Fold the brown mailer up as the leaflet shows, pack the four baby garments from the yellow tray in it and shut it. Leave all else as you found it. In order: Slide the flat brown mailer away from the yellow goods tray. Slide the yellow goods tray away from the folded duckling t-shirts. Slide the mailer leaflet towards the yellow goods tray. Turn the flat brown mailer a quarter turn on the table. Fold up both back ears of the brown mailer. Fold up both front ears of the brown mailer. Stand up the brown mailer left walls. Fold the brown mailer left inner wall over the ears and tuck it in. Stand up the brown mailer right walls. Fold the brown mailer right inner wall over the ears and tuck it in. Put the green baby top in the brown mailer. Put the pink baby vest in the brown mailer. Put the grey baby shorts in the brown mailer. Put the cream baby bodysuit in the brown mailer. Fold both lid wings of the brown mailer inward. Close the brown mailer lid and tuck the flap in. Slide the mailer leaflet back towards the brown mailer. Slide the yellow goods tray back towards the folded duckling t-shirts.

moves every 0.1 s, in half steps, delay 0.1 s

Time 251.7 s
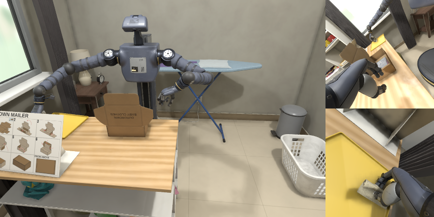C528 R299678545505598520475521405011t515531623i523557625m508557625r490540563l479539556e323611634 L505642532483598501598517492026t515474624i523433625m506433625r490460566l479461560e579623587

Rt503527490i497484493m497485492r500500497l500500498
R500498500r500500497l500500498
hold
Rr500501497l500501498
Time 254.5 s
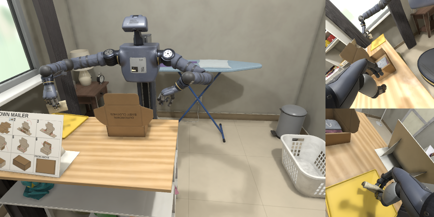C528 R335643542499599515534514407010t512531623i523555625m505556625r490543556l478541551e321604635 L505642532483598501598517492026t515474624i523433625m506433625r490460566l479461560e579623587

R575500497497464496500
R574500495497464496500
R574500495495464495500e507506470
R574500495495464495500e507506472
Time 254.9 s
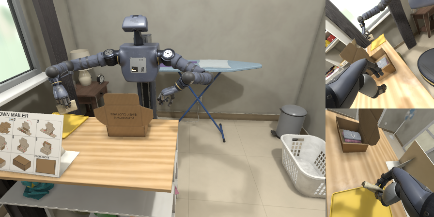C528 R353643540498599511561510422010t513531623i523555625m505556625r490543556l478541551e323606629 L505643532483598501598517492026t515474624i523433625m506433625r490460566l479461560e579623587

R574498495495464497500t505526490
R574498495497464496500
R574500495497464496500
R575500497495464497500
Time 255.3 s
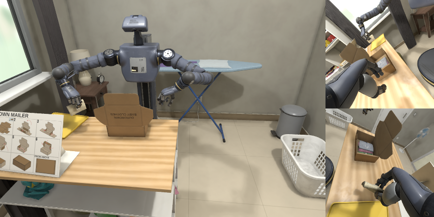C528 R368643539498600508579507439010t513531623i523555625m505556625r490543556l478541551e325609623 L505642532483598501598517492026t515474624i523433625m506433625r490460566l479461560e579623587

R575500497495464497500
R574500495495464497500
R576500492495464497500
R582500491497466496500e531512446
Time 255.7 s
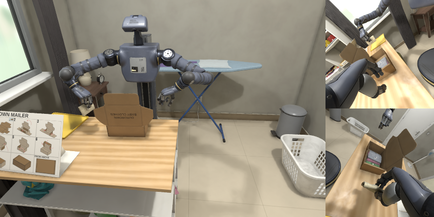C528 R384643538498600504593503463010t513531623i523555625m505556625r490543556l478541551e329612613 L505642532483598501598517492026t515474624i523433625m506433625r490460566l479461560e579623587

R592502489497468496500e536508441
R599502486497470496500
R602502481497476496500
R602504477498484498500
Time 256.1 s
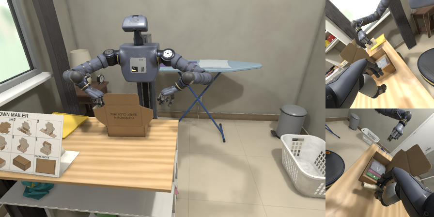C528 R408644535500600501599500487010t513531623i523555625m505556625r490543556l478541551e340616596 L505642532483598501598517492026t515474624i523433625m506433625r490460566l479461560e579623587

R601506475498492498500
R597512474
R581532477
R560554483
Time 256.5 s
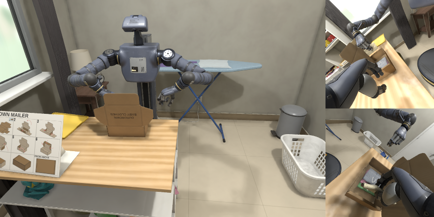C528 R428648529500600501600500491010t513531623i523555625m505556625r490543556l478541551e353619585 L505642532483598501598517492026t515474624i523433625m506433625r490460566l479461560e579623587

R531564490e521522492
R510564498
R506548501
R514532499499500496500
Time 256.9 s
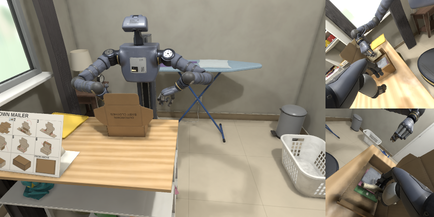C528 R433661528501600501600499491010t513531623i523555625m505556625r490543556l478541551e356624585 L504642532483598501598517492026t515474624i523433625m506433625r490460566l479461560e579623587

R520518498498500490500
R522516498497500486500t505526490i497484493m500485492
R520514498497500482500
R516516499498500480500
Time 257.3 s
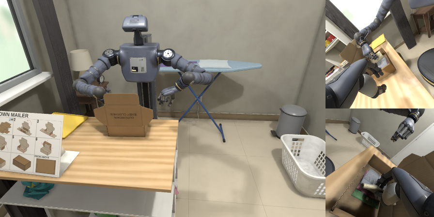C528 R438664527511599499599489491009t513531623i521556625m504556625r490543556l478541551e358629586 L505642532483598501598517492026t515474624i523433625m506433625r490460566l479461560e579623587

R512520500498500476500
R510526500499500474500
R504528501500500476500
R500530502500500480500t505526489i500486493m501487493
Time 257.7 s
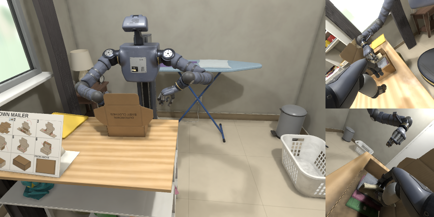C528 R442665527530595497595470492008t513533623i521556625m504555624r490543556l478541551e358636590 L505642532483598501598517492026t515474624i523433625m506433625r490460566l479461560e579623587

R494528501500500490500
hold
R498516502502500500500
hold
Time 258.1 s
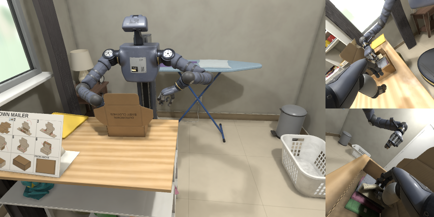C528 R442666527534594496593465492008t515533622i525557625m504556625r490543556l478541551e358638592 L505642532483598501598517492026t515474624i523433625m506433625r490460566l479461560e579623587

hold
Rt502519494i496488495m501488494
R500516502t501507498i499496498m501496498
Rt500499500i501501500m500501500
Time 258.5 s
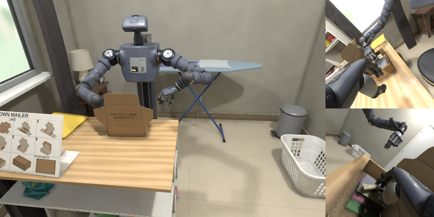C528 R442666527535594496593465492009t514533622i524557625m504557625r490543556l478541551e358638592 L505642532483598501598517492026t515474624i523433625m506433625r490460566l479461560e579623587

R500516500t500498500i501501500m499501500
R500516502t500497500i500501499m499500499
R500512502t500496500i500500499m499501499
R500510502t500485502i500511499m500511499r500498503l500500503
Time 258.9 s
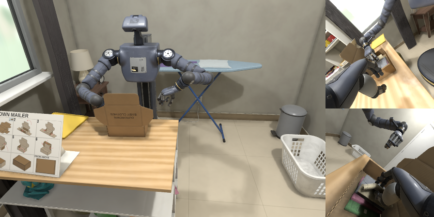C528 R442667527534594497593465491017t514531622i526564626m503563626r490543556l478541551e358638591 L505642532483598501598517492026t515474624i523433625m506433625r490460566l479461560e579623587

Rt501473502i498521499m501520498r500499503l500499503
R500504500t501466501i498526499m503524499r500498506l501498506
R500504502t501466499i498515500m502516500l500499503
R502502500t500485499m502506501
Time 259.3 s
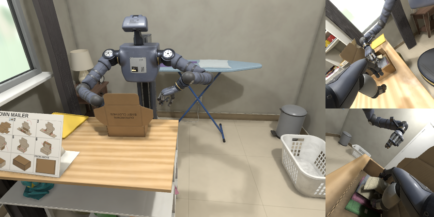C528 R442668527534594497594466491068t516503624i524587625m505585625r490541561l479540555e358638591 L505642532483598501598517492026t515474624i523433625m506433625r490460566l479461560e579623587

R502496500t499505500i500499500r500500502l500500502
R502494502500500502500t499512501r500500502
R502494502501500506500t500510501i500499500r500500502
R504490499500498510500r500500502l500500502
